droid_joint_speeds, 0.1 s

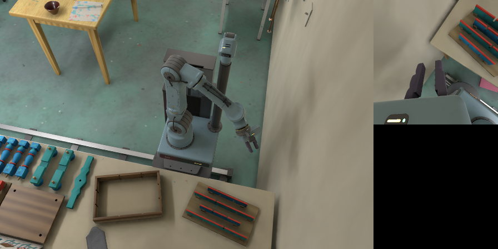R joints -81 -8 -6 127 -57 29 -118, 231 377 265, 48 55 -68, 71 -70 -7, 22. Torso joints 398. Base. Camera 966 218 1554, -52 -10 -85, -22 98 1

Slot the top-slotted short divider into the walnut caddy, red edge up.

[0.49, 0.25, -0.49, 0.22, -0.35, -1.27, 0.00, 0.69, 0.000, 0.000, 0.000, 0.00]
